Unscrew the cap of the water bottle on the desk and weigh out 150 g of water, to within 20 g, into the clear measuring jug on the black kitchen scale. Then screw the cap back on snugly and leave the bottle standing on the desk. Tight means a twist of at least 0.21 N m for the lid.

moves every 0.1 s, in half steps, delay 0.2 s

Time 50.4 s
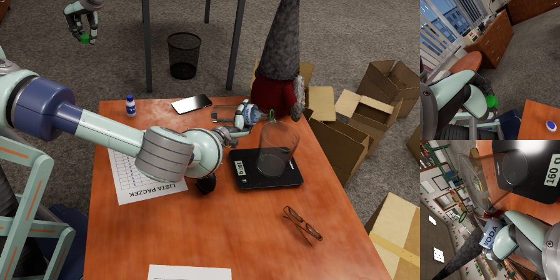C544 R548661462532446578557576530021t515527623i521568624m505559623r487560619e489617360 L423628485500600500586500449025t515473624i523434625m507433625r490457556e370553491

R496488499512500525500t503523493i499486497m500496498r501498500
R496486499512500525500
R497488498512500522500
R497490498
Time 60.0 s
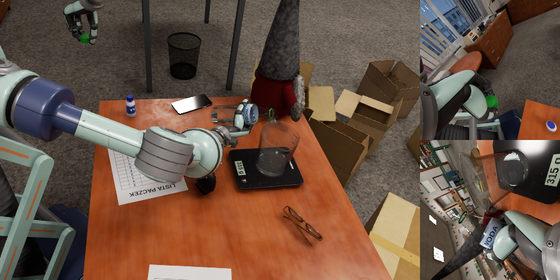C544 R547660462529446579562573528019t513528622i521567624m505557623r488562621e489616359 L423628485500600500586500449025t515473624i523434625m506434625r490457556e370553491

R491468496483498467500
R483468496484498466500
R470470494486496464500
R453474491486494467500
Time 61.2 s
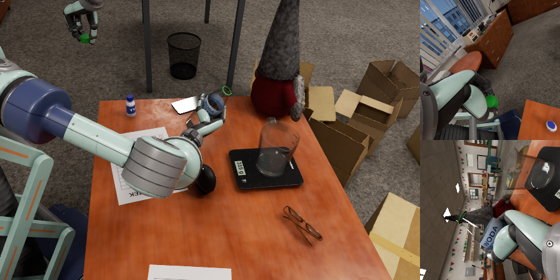C544 R511653458485458590590533530019t513528622i521567624m505557623r488562621e486613347 L422628485500600500586500449025t515473624i523434625m506434625r490457556e370553492

R392506524499482483500e513520542
R393504530499482483500e512524547
R394504533498480484500e512526551
R395504535497480483500
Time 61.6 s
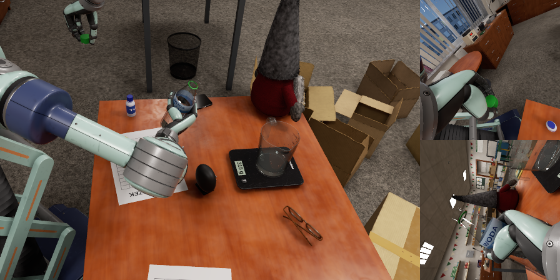C544 R491654461471461588589524540019t513528622i521567624m505557623r488562621e486615350 L422628485500600500586500449025t515473624i523434625m506434625r490457556e370553491

R396504537497482483500
R396502541499482483500 Lt500486496
R397506542499482483500e507532572
R399504543497482483500e506526574
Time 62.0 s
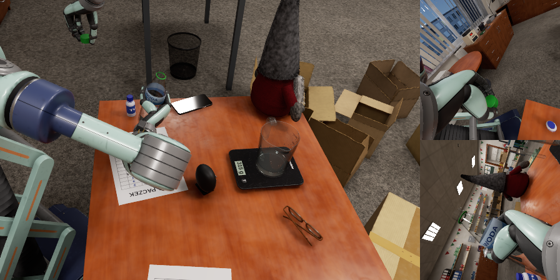C544 R468656469455467583585514551019t513528622i521567624m505557623r488561621e488619358 L422628485500600500586500449025t515473624i523434625m506434625r490457556e370553491

R399504543497482483500e502526576
R397504542497482483500e499528577
R397504542497482483500e496528579
R400504542498482484500e492528581
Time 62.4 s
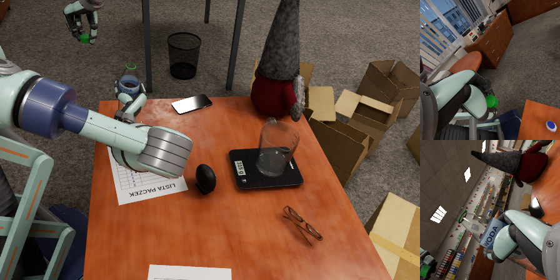C544 R444658479440475576578504563019t514528622i521567624m505557623r488561621e489627374 L422628485500600500586500449024t514473624i523434625m506434625r490457556e370553491

R412502538498484484500e491520575
R424502531497486486500
R441500523498490489500
R458500516500494493500
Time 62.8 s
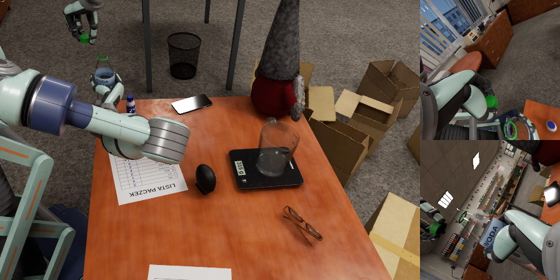C544 R424660488429483568570496572019t514528622i521567624m505557623r488561621e487632388 L422628485500600500586500449024t514473624i523434625m506434625r490457556e370553491

R477500506501496496500
hold
hold
hold
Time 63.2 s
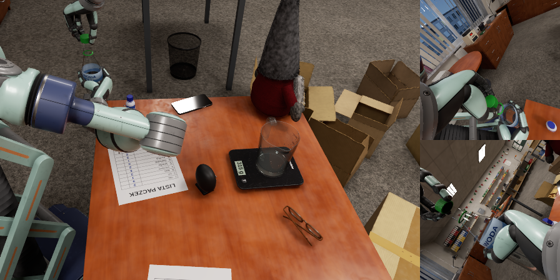C544 R417660491426486565567494574019t514528622i521567624m505557623r488561621e485634392 L422628485500600500586499449024t514473624i523434625m506434625r490457556e370553491

hold
hold
Lt502487497i499507498m501507498
hold
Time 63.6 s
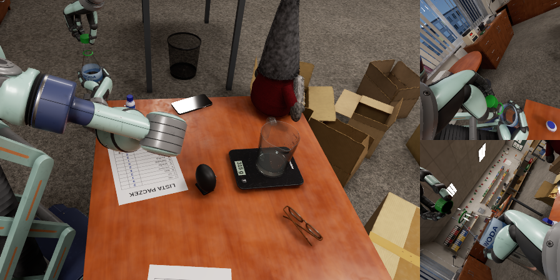C544 R417660491425486565566494574019t514528622i521567624m505557623r488561621e486633391 L422628485500600500586500449024t514473624i523434625m506434625r490457556e370553491

hold
L498498496499476502500e517488463
L498498496499454502500e526470426
R498498496 L499494497501444498500e529472413
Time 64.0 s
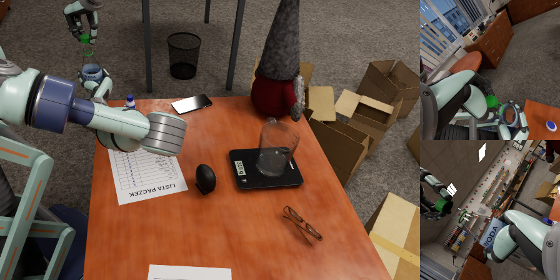C544 R417660491425486565566494574019t514528622i521567624m505557623r488561621e486633391 L422628485500600499587500450025t515473624i523434625m507434625r490457556e371551488

L499496494501448498500e531492429
L498502496501466498500e529510460
L498512496
L498522496500504500500
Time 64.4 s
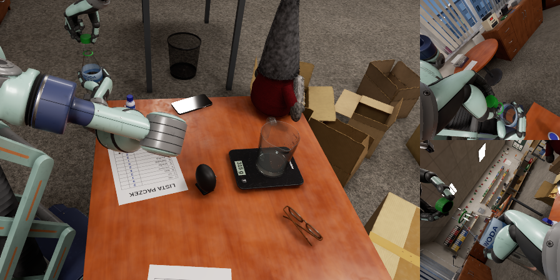C544 R417660490426486565566494574019t514528622i521567624m505557623r488561621e486633391 L423628485500600500599500486025t515473624i523434625m507434625r490457556e374544472

L498526496500510500500
L497524493500516500500t503486497e515532532
L497520493500518500500e512534539
L497516498500518500500e510532536
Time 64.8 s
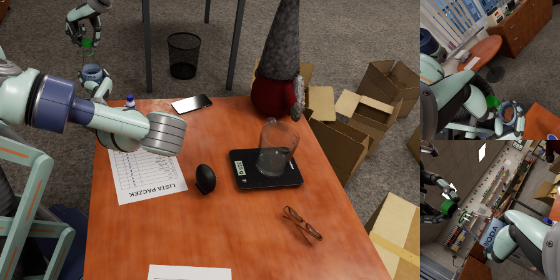C544 R417660491425486565566494575019t514528622i521567624m505557623r488561621e486633391 L423633484500600500599500483025t515473624i523434625m507434625r490457556e375546473

L497514498500518500500e510528528
L497510498500530500500e506528535
L498508496500544500500e499528545
L495508497500562500500t499485496i499506499m500504499e493534560
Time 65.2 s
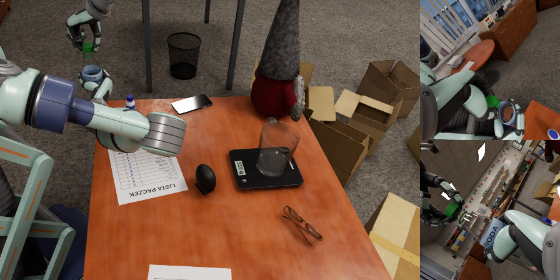C544 R417661491426486565566494575019t513528622i520567624m505557623r488561621e485634391 L423635484500600500596500472025t517474625i523434625m507435624r490457556e375548477

L497508498498576499500e487544578
L497508498498590499500e480558595
L497508498500600500500t497485496e474574603
L498506499500602500500e467572596
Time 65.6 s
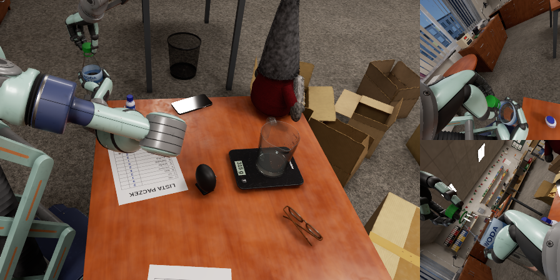C544 R417661491426486565567494574019t513528622i520567624m505557623r488561621e485634391 L422636484500600500571500430025t518474625i523434625m507435624r490457556e370553491

L499502497499602497500m500507498
L498500496499602497500
L496498495501602498500e437522562
L497500498500602500500
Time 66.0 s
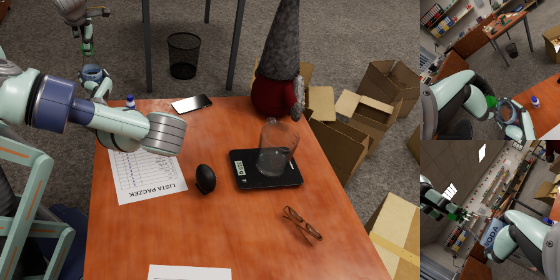C544 R417660491426486565566494574019t513528622i520567624m505557623r488561621e485634391 L423636484501600499505499400024t515473624i523435625m507433625r490457556e361560506

L498500499500602500500
L498500499500602500500e414532560
L497500498500600500500
L497500498498594499500e420540548
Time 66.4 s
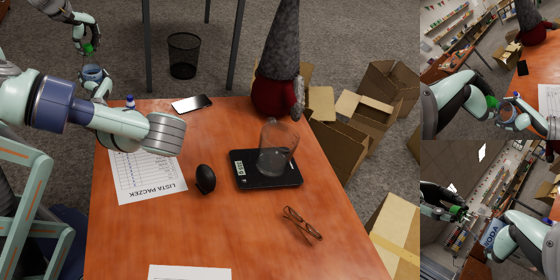C544 R417660491426486565566494574019t513528622i520567624m505557623r488561621e486634391 L423636484500600500443500418024t515473624i523435625m507433625r490457556e349563516

L497500498498588499500
L498500499498580499500
L500502500498574499500
L500502500498566499500e477534516
